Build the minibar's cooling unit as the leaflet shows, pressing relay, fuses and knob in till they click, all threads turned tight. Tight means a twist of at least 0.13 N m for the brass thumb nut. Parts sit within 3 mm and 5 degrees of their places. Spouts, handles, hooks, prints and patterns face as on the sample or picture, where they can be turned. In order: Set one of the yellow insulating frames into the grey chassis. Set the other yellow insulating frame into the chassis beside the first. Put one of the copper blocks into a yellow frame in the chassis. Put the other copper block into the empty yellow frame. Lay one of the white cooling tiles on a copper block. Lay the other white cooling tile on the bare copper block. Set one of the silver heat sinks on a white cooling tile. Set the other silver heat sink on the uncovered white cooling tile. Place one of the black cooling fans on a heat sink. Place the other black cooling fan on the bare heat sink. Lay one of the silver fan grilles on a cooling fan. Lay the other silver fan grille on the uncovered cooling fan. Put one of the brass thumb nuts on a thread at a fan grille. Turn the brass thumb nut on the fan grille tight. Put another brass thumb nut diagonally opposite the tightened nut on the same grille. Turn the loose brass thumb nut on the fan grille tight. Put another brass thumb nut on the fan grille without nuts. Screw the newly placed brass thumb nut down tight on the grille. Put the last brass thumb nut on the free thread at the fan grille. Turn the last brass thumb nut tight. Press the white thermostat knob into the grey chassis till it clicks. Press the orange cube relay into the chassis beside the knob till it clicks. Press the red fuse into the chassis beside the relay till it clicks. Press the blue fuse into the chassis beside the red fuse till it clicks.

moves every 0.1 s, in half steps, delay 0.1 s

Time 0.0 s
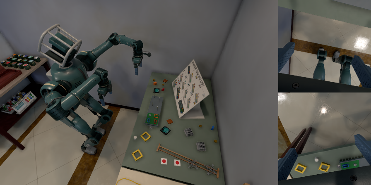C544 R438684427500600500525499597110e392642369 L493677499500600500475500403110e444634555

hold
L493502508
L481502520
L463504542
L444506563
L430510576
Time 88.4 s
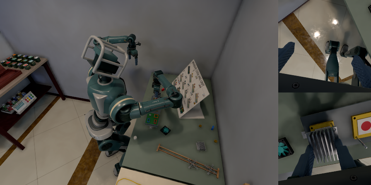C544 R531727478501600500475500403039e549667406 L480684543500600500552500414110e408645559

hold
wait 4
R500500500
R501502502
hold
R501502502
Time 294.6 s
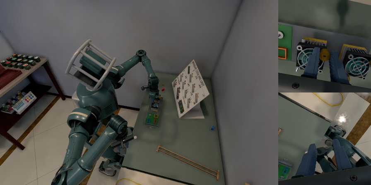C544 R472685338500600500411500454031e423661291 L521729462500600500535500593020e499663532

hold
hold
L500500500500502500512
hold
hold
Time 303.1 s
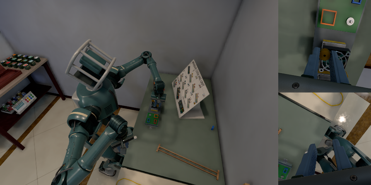C544 R472685338500600500411500454031e423661291 L530728447500600501405500531019e509659517

L500500500
hold
hold
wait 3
L500500500500542500500
L500500500500586500500
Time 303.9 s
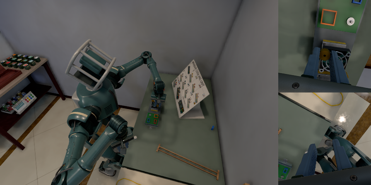C544 R472685338500600500411500454031e423661291 L530728447500600501405500531019e509659517

L500500500500606500500
L500500500500608500500e499502503
L500500500500608500500
L500500500500608500500
L500500500500608500500
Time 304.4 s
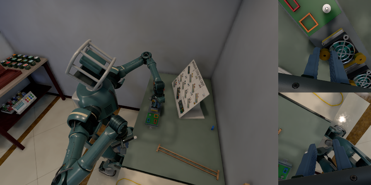C544 R472685338500600500411500454031e423661291 L530728447500600500464500593019e509660518

L500500500500608500500e500502500
L500500500500608500500
L500500500500610500500
L500500500500608500500
L500500500500608500500e500500500
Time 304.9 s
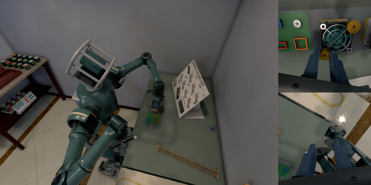C544 R472685338500600500411500454031e423661291 L530728447500600500558500581019e510662518

L500500500500608500500
L500500500500610500500
L500500500500608500500
L500500500502608499500e501502502
L500500500500608500500
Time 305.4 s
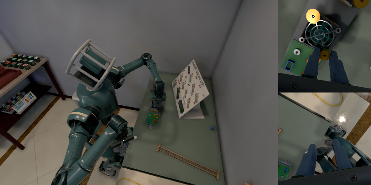C544 R472685338500600500411500454031e423661291 L530728447500600500600500496019e510663518

L500500500500610500500
L500500500500608500500e500500500
L500500500500608500500
L500500500500608500500
L500500500500608500500
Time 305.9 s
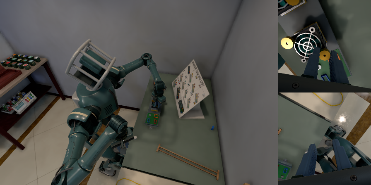C544 R472685338500600500411500454031e423661291 L530728447500600500552500414019e510664518

L500500500499608498500e499498498
L500500500499608498500
L500500500500608500500
L500500500500608500500
L500500500500610500500
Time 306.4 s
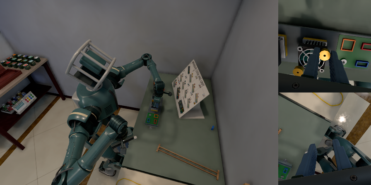C544 R472685338500600500411500454031e423661291 L530729447500600500458500409019e510665519

L500500500500596500510e500498500
L500500500500520500509
L500500500500440500500
L500500500500398500500
L500500500500390500500
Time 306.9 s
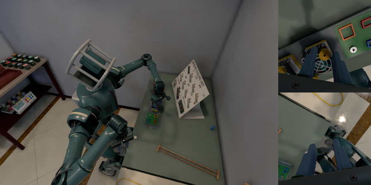C544 R472685338500600500411500454031e423661291 L530729447500600500427500432028e510665519

L500500500500390500500e500494500
L500500500500390500500
L500500500500390500500
L500502500500390500500e499492498
L500500500500390500500
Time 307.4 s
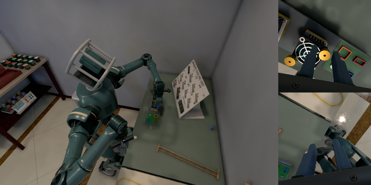C544 R472685338500600500411500454031e423660291 L530729447500600500518500402028e510664518

L500498500500390500500
L500500500500390500500
L500500500500390500500
L500500500500390500500e500496500
L500500500500390500500
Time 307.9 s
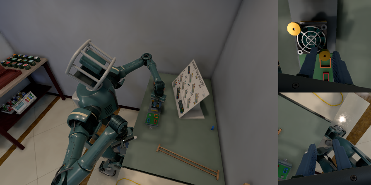C544 R472685338500600500411500454031e423661291 L530729447500600500593500462028e510663518

L500500500499390498500
L500500500499390498500e499494498
L500500500500390500500
L500500500500390500500
L500500500500390500500e499492498
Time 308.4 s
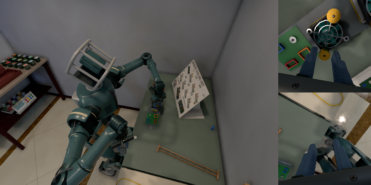C544 R472685338500600500411500454031e423660291 L530729447500600500582500558028e510662518

L500500500500390500500
L500500500500390500500
L500500500500390500500
L500500500500390500500e499490498
L500500500500390500500
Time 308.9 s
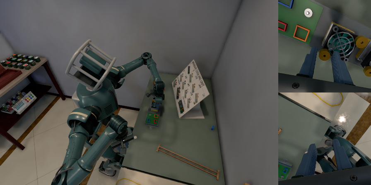C544 R472685338500600500411500454031e423661291 L530729447500600500495500600028e510661518

L500498500500390500500
L500500500500390500500
L500500500500390500500
L500500500500398500500e499490498
L500500500500434500500
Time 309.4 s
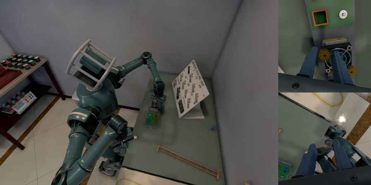C544 R472685338500600500411500454031e423661291 L530728447500600500413500550028e509660518

L500500500500474500500
hold
hold
L500500500500546500472
L500500500500590500500
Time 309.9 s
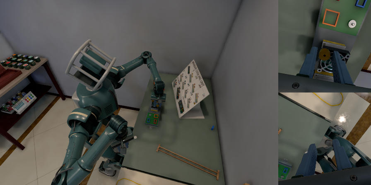C544 R472685338500600500411500454031e423661291 L530729447500600500402500522028e509659517

L500500500500610500500
L500500500500610500500e500500500
L500500500500610500500
L500500500500610500500
L500500500500610500500
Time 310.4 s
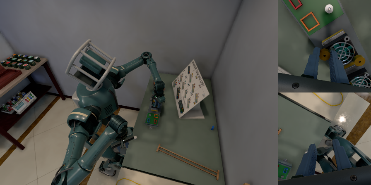C544 R472685338500600500411500454031e423661291 L530729447500600500458500591019e510660518

L500500500500610500500
L500500500500610500500e500500500
L500500500500610500500
L500500500500610500500
L498500501500610500500
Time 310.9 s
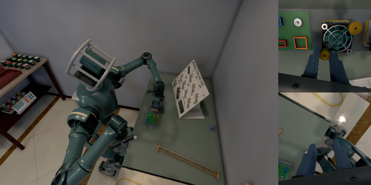C544 R472685338500600500411500454031e423660291 L530729447500600500554500584019e510661518

L500500500500610500500
L500500500500610500500e500502500
L500500500500610500500
L500500500500610500500
L500500500500610500500e500500500
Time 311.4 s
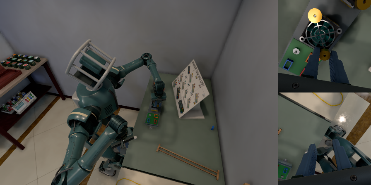C544 R472685338500600500411500454031e423661291 L530729447500600500600500500019e510663518

L500500500500610500500
L500500500500610500500
L500500500500610500500
L500500500500610500500e500500500
L500500500500610500500
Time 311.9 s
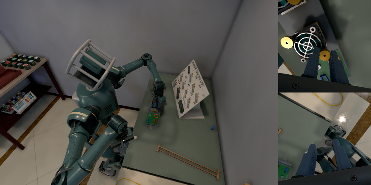C544 R472685338500600500411500454031e423661291 L530729447500600500554500416019e510664518

L500500500500610500500
L500500500500610500500
L500500500500610500500e500502500
L500500500500610500500
L500500500500610500500
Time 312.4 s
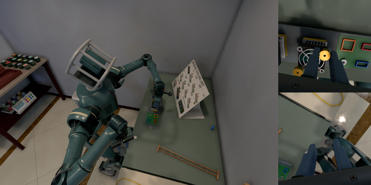C544 R472685338500600500411500454031e423661291 L530729447500600500458500409019e510665519

L500500500500596500510e500498500
L500500500500522500509
L500500500500440500500
L500500500500398500500
L500500500500392500500
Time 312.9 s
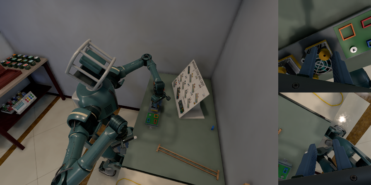C544 R472685338500600500411500454031e423660291 L530729447500600500427500432028e510665519

L500500500500390500500e499490498
L500500500500390500500
L500498500500390500500
L500500500500390500500
L500500500500390500500
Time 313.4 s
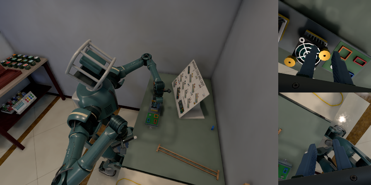C544 R472685338500600500411500454031e423661291 L530729447500600500518500402028e510664518

L500500500500390500500e500496500
L500500500500390500500
L500500500500390500500
L500500500500390500500e499492498
L500500500500392500500
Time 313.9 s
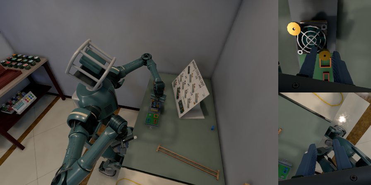C544 R472685338500600500411500454031e423660291 L530729447500600500593500462028e510664518

L500500500499390498500
L500500500500390500500
L500500500500390500500e500494500
L500500500500390500500
L500500500500392500500
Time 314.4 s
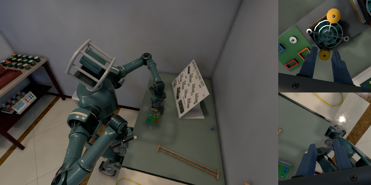C544 R472685338500600500411500454031e423660291 L530729447500600500582500558028e510662518

L500500500500392500500e499494498
L500500500500390500500
L500500500500390500500
L500500500500390500500e499490498
L500500500500390500500
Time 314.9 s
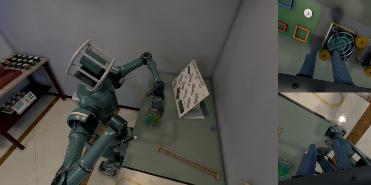C544 R472685338500600500411500454031e423661291 L530729447500600500496500600028e510661518

L500498500500390500500
L500500500500390500500
L500500500500390500500
L500500500500398500500e499490498
L500500500500434500500
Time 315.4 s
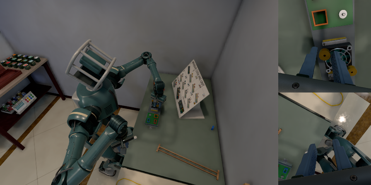C544 R472685338500600500411500454031e423661291 L530729447500600500414500550028e509660518

hold
hold
hold
L500500500500544500472
L500500500500588500500
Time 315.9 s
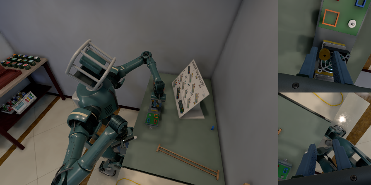C544 R472685338500600500411500454031e423661291 L530729447500600500403500523028e509659517

L500502500500608500500
L500500500500610500500
L500500500500610500500e500500500
L500500500500610500500
L500500500500610500500
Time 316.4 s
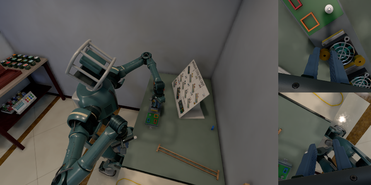C544 R472685338500600500411500454031e423661291 L530729447500600500458500591019e509660518

L500500500500610500500
L500500500500610500500e500502500
L500500500500610500500
L500500500500610500500
L500500500500610500500
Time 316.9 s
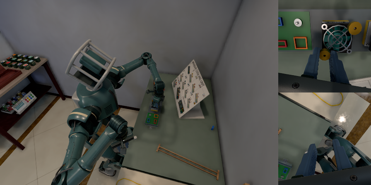C544 R472685338500600500411500454031e423661291 L530729447500600500554500584019e510662518

L500500500500610500500e500500500
L500500500500610500500
L500500500500610500500
L500500500500610500500
L500500500500610500500e500498500
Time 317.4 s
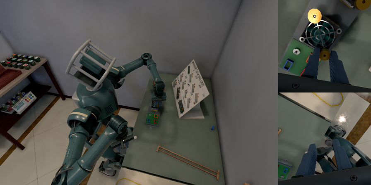C544 R472685338500600500411500454031e423661291 L530729447500600500600500499019e510663518

L500500500500610500500
L500500500500610500500
L500500500500610500500
L500500500500610500500
L500500500500610500500e500500500
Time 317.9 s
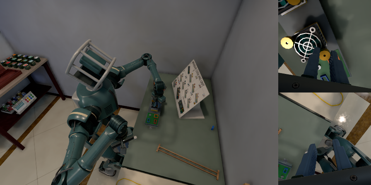C544 R472685338500600500411500454031e423661291 L530729447500600500553500415019e510664518

L500500500500610500500
L500500500500610500500
L500500500500610500500
L500500500500610500500e500502500
L500500500500610500500
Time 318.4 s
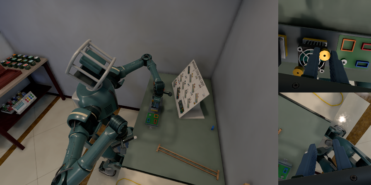C544 R472685338500600500411500454031e423661291 L530729447500600500457500410019e510665519

L500500500500596500510
L500500500500520500509e500498500
L500500500500440500500
L500500500500398500500
L500502500500390500500e500496500
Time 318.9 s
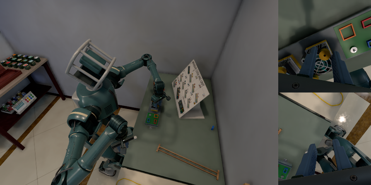C544 R472685338500600500411500454031e423660291 L530729447500600500427500432028e510665519

L500500500500390500500
L500500500500390500500
L500500500500390500500e498492501
L500500500500390500500
L500498500500390500500
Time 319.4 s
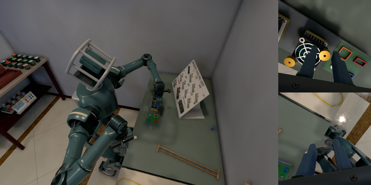C544 R472685338500600500411500454031e423661291 L530729447500600500518500402028e510664518

L500500500500392500500
L500502500500390500500
L500500500499390498500e498492501
L500500500499390498500
L500500500500390500500
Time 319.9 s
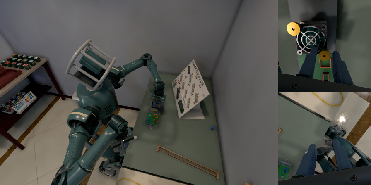C544 R472685338500600500411500454031e423661291 L530729447500600500593500462028e510663518

L500500500498390501500
L500500500500390500500e500494500
L498500501500390500500
L500500500500392500500
L500500500500390500500e499494498
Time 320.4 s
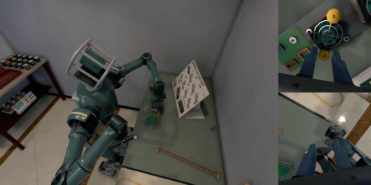C544 R472685338500600500411500454031e423660291 L530729447500600500582500558028e510662518

L500500500500390500500
L500498500500390500500
L500500500500390500500e500494500
L500500500500390500500
L500500500500392500500
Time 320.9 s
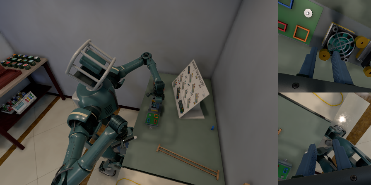C544 R472685338500600500411500454031e423661291 L530729447500600500495500600028e510661518

L500500500500390500500e499492498
L500500500500390500500
L500500500500390500500
L500500500500398500500
L500500500500436500500
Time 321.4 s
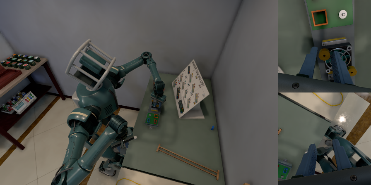C544 R472685338500600500411500454031e423660291 L530729447500600500413500550028e509660518

L500500500500476500500
hold
L500500500500500500500
hold
L500500500500508500472
L500500500500544500500e499494498
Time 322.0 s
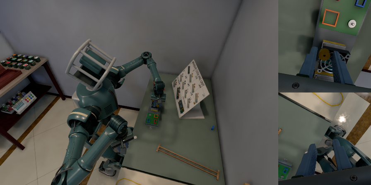C544 R472685338500600500411500454031e423660291 L530729447500600500403500523028e509660518

L500500500500584500500
L500500500500606500500
L500500500500610500500
L500500500500610500500
L500500500500610500500e500500500
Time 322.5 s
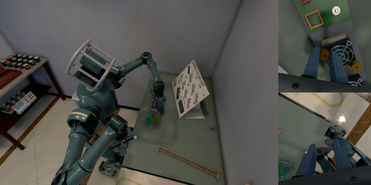C544 R472685338500600500411500454031e423661291 L530729447500600500441500581019e509661518

L500500500500610500500
L500500500500612500500
L500500500500610500500
L500500500500606500500
L500500500500582500500e500498500
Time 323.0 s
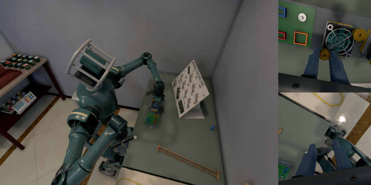C544 R472685338500600500411500454031e423661291 L530729447500600500536500593019e510662518

L500500500500556500500
L500500500500540500500
L500500500500538500500
L500500500500536500500
L500500500500542500500
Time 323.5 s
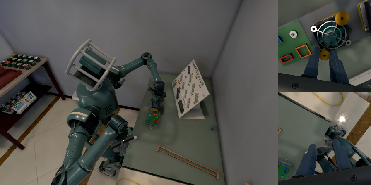C544 R472685338500600500411500454031e423661291 L530729447500600500579500562019e510662518

L500500500500566500500
L500500500500594500500
L500500500500606500500e500500500
L500500500500604500500
L500500500500582500500
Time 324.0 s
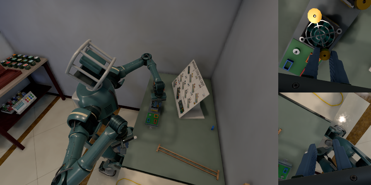C544 R472685338500600500411500454031e423661291 L530729447500600500600500500019e510663518

L500500500500556500500
L500500500500542500500
L500500500500538500500
L500500500500536500500
L500500500500536500500e500498500
